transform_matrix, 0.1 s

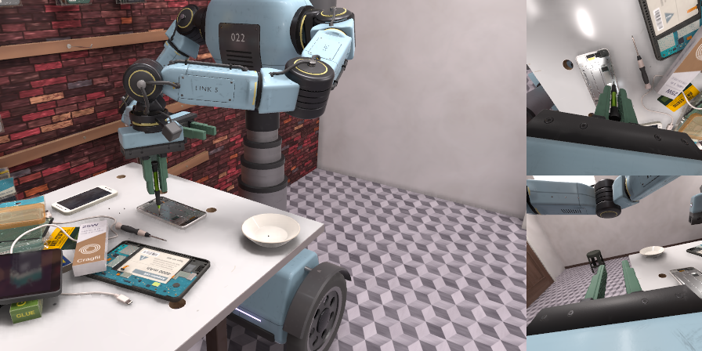R 325 69 119, -5 100 0, 100 5 -1, 28. L 537 131 75, 0 0 -100, 89 -46 0, 14. Camera 1041 752 427, -75 -54 -39, -58 81 0
right matrix: 0.012 0.999 -0.053 0.325 -0.003 0.053 0.999 0.069 1.000 -0.012 0.004 0.119; gripper: 0.028
left matrix: 0.461 0.887 0.001 0.537 0.887 -0.461 -0.001 0.131 -0.001 0.001 -1.000 0.075; gripper: 0.014

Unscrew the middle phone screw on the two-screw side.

right matrix: 0.012 0.998 -0.053 0.324 -0.004 0.053 0.999 0.069 1.000 -0.012 0.005 0.119; gripper: 0.029
left matrix: 0.071 0.997 -0.008 0.536 0.997 -0.071 -0.004 0.131 -0.004 -0.008 -1.000 0.072; gripper: 0.000
